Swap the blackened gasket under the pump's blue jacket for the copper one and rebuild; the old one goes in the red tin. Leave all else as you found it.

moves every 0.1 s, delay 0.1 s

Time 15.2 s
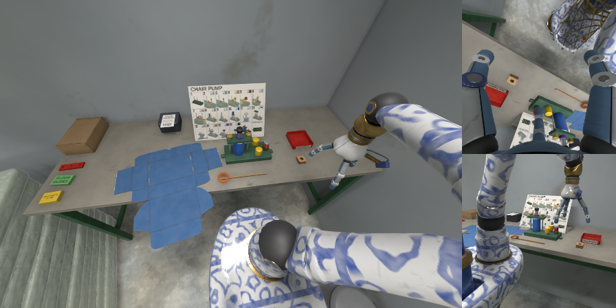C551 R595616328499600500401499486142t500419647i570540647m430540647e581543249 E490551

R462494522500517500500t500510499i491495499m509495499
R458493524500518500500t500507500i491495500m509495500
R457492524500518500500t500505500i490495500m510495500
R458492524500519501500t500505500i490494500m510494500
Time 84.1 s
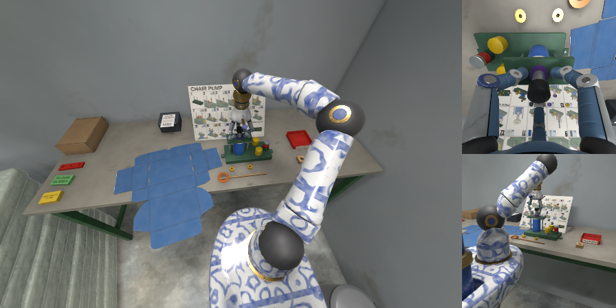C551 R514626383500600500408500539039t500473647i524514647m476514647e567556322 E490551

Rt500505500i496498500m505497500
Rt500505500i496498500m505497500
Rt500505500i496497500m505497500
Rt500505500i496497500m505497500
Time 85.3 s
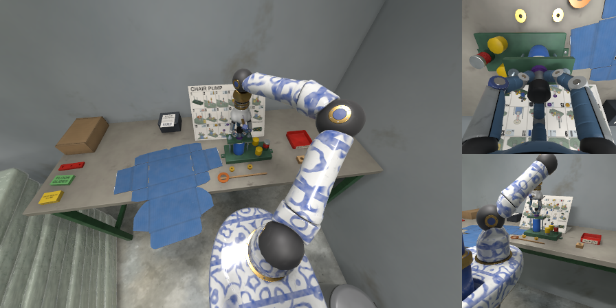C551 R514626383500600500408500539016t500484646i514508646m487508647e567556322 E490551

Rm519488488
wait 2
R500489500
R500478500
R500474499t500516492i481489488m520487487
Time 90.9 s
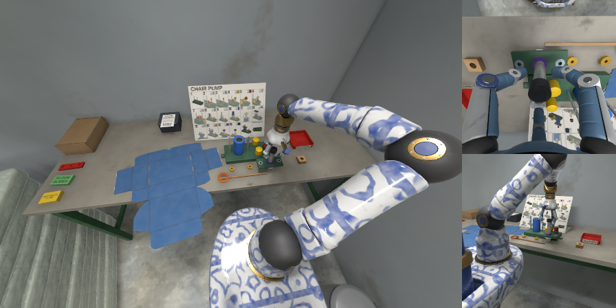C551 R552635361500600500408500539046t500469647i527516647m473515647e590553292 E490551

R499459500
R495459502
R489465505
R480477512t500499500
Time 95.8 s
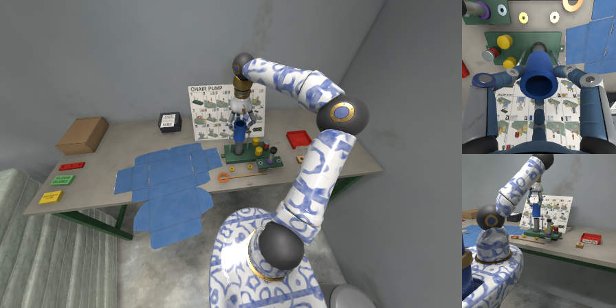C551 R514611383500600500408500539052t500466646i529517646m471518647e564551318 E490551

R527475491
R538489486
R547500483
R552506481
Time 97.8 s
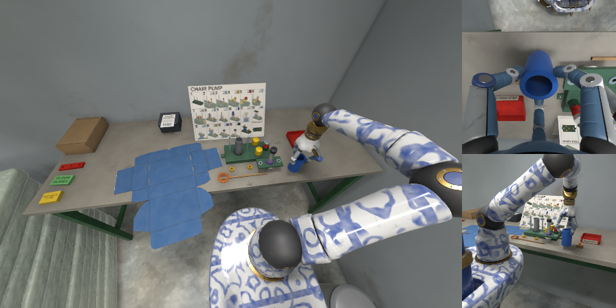C551 R583644357500600500408500539052t500466646i529517646m470517647e602562281 E490551

R500507500
R500506500
hold
hold
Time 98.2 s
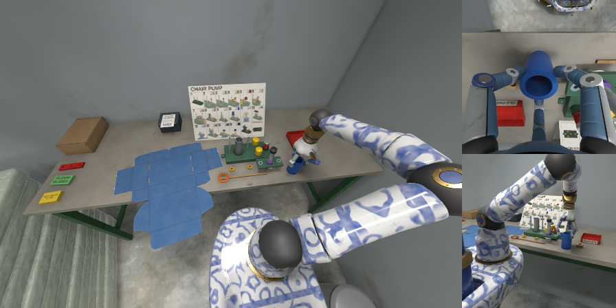C551 R583648357500600500408500539052t500466646i529517646m470517647e603563282 E490551

hold
R500500500t500513496i484491494m516488494
Rt500505499i495497499m506496499
Rt500499500i501500500m499500500
Rt500499500i501501500m499501500
Rt500498500i501501500m499501500
Rt500498500i501501500m498501500
Rt500495500i505503500m495503500
Rt500491500i508504500m492505500
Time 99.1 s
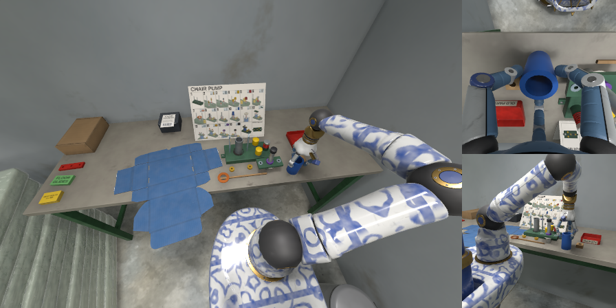C551 R583648357500600500408500539057t500463647i531518647m468518647e603563282 E490551

Rt500493500m493504500
hold
hold
hold
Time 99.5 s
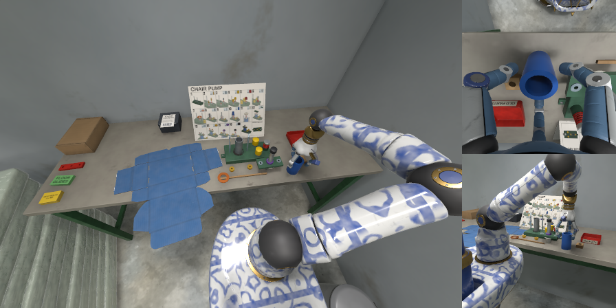C551 R583648357500600500408500539074t500455647i539522647m461523647e603564282 E490551

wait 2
R500493500t500505500i496498500m504497500
R500485500
R500476500t500505500i496498500m505497500
R499468500t500505500i496498500m505497500e494492495
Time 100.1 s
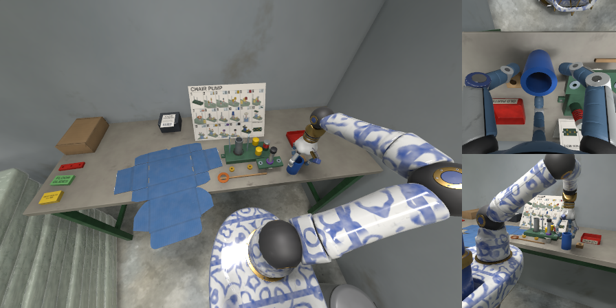C551 R583645357500600500408500539069t500458647i537521647m463521647e602562281 E490551

R493462502t500503499m504498499
R485461505t500509498i489494498m511494497
R472468510t500501500i498499500m502499500
R461478514m499501500
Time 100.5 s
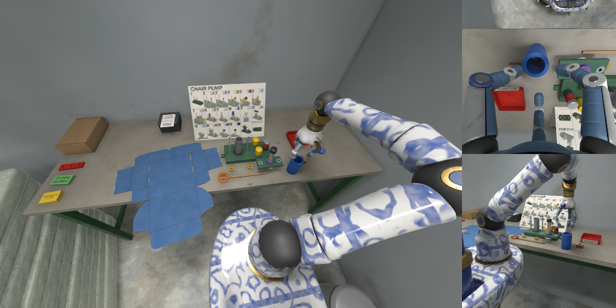C551 R580630359500600500408500539056t500464646i532519646m469518646e598557280 E490551

R453485518m496502501
R449488518
R449489518
R449490518e480497531
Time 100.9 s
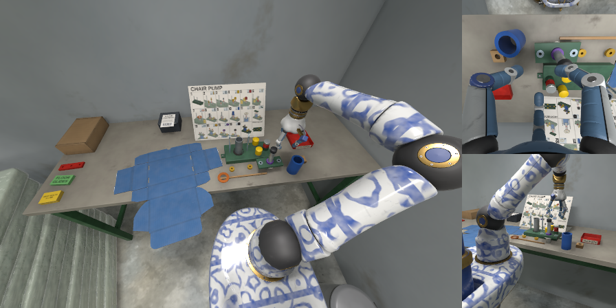C551 R561622366500600500408500539057t500463646i531518647m468518646e590552290 E490551

R449490519
R448490519
R448490518
R449490518
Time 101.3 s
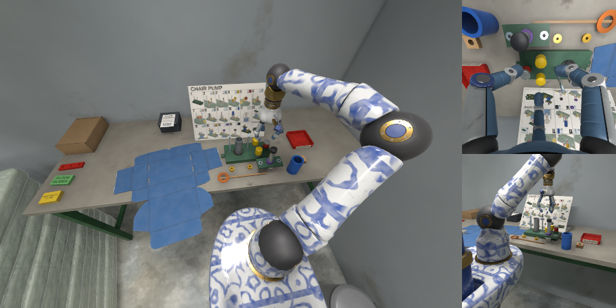C551 R539618374501600499408501539057t500463647i532518647m468518646e579551304 E490551

R454494517
R459502515
R471516511
R482529507501500501500
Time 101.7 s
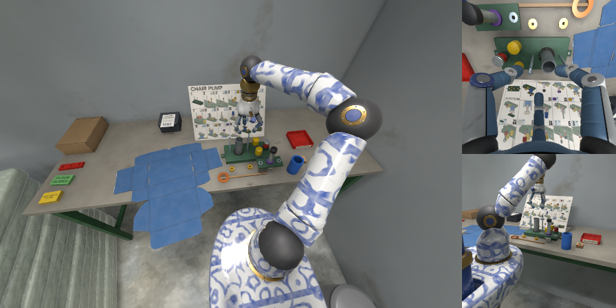C551 R519616381501600499408501539057t500463647i532518647m468518646e567552316 E490551

R492539504
R498541501
R500533500
R500521500
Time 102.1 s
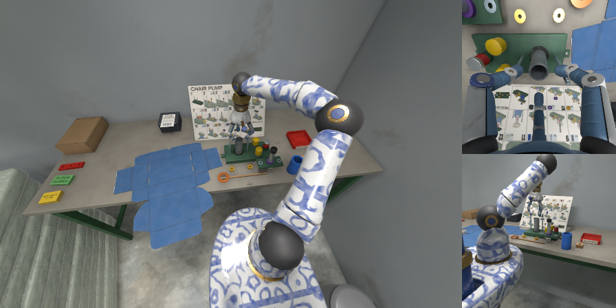C551 R514631383500600500408500539057t500463647i532518647m468518646e567557322 E490551

R500515500
R501511500
R501506499
hold
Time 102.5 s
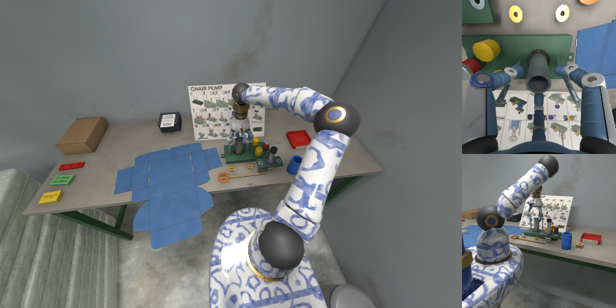C551 R514639383500600500408500539057t500463647i532518647m468518646e567559324 E490551

R500500500
hold
Rt500503500i498498500m502499500
Rt500505500i496497500m504498500
hold
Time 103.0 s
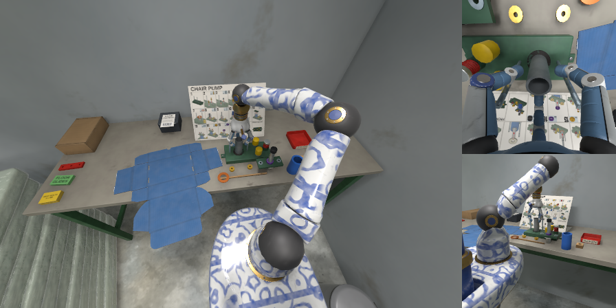C551 R514639383500600500408500539055t500465647i531518647m469518646e568560324 E490551

Rt500505500i496498500m504498500
Rt500505500i496498500m504498500
Rt500505500i496498500m504498500
Rt500505500i496498500m504498500
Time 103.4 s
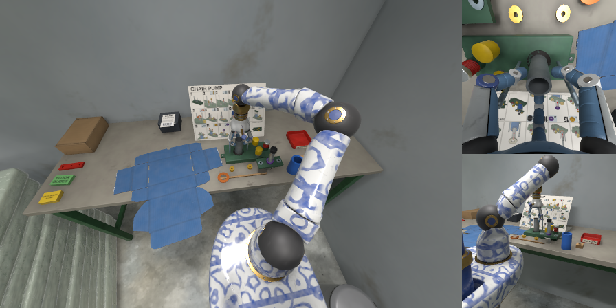C551 R514639383500600500408500539043t500471646i526515647m474515646e568560324 E490551

Rt500505500i496498500m504498500
Rt500499500i496498500m504498500
Rt500499500i498499500m499500500
Rt500507497i493496497m507496497
Rt500514495i485492493m515491493
Rt500516494i482490491m518490492
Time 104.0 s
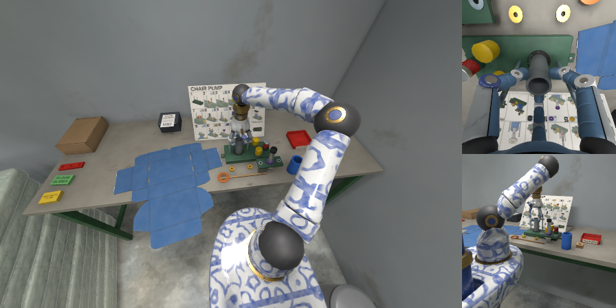C551 R514639383500600500408500539036t500474646i522513646m477513646e568560324 E490551

Rt500512496i486492494m514492494
hold
Rm515491494
hold
R500499500
R500496500
R500490500i485492493m515491493
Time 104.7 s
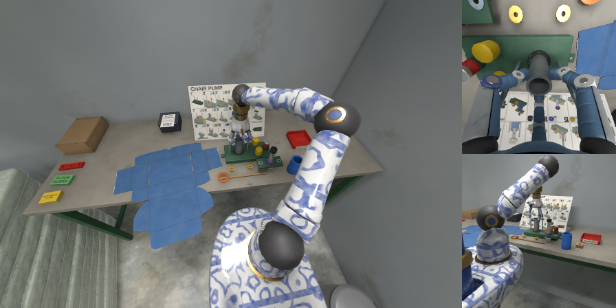C551 R514639383500600500408500539035t500475646i522512646m477513646e568560324 E490551

R500478500t500513495i484492492m516490492
R500466499t500514494i483491491m517490491
R500454499t500515493i481490490m519489490
R500447499t500516493i480490490m520488490
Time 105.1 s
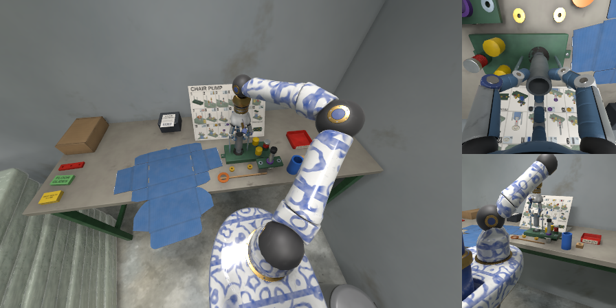C551 R514628383500600500408500539034t500475646i522512646m478513646e567557322 E490551

R500444500
R500445500
R504452499
R510462499
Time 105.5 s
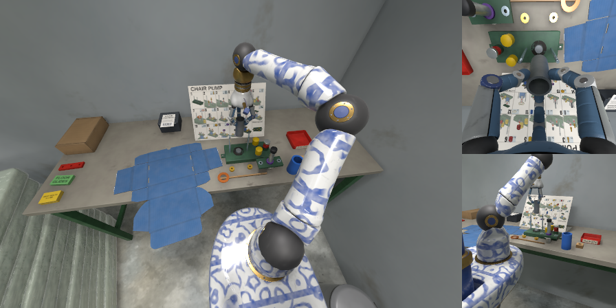C551 R514605383500600500408500539034t500476646i521512646m478513646e563551318 E490551

R520479500
R529496500
R538512499
R543523499
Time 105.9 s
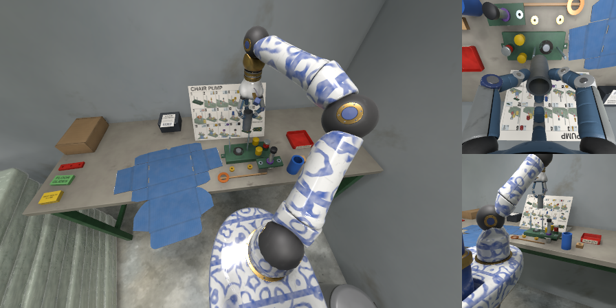C551 R524599383500600500408500539034t500476646i521512646m478513646e565549315 E490551

R546529499
R546529500
R546528499
R546528499
